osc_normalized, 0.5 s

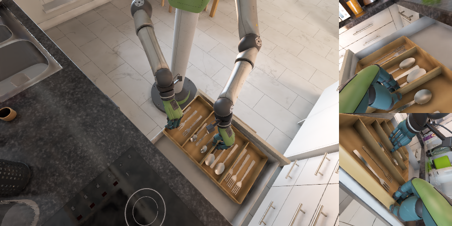R 722 133 101, 31 -15 -94, 43 90 -1, 2, tips 15 41 124, 21 58 126, 4 60 125, -12 61 122, -28 54 109. L 745 373 63, 15 -18 -97, -42 -90 10, 0, tips 15 -39 124, 20 -54 125, 4 -54 125, -12 -53 121, -29 -53 109. Camera 1019 185 801, -44 -9 -90, -32 95 6

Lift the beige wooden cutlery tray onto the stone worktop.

[0.000, 0.000, 0.000, 0.000, 0.000, 0.000, 1.00, 0.025, 0.141, -0.089, -0.001, -0.079, -0.038, 0.006, -0.044, -0.019, 0.005, -0.028, -0.007, 0.000, -0.007, 0.000, -0.003, 0.000, -0.001, 0.000, -0.003, -0.005, 0.78, 0.003, 0.101, 0.023, -0.002, -0.081, 0.015, 0.000, -0.060, 0.009, 0.000, -0.067, 0.006, 0.006, -0.052, 0.000]
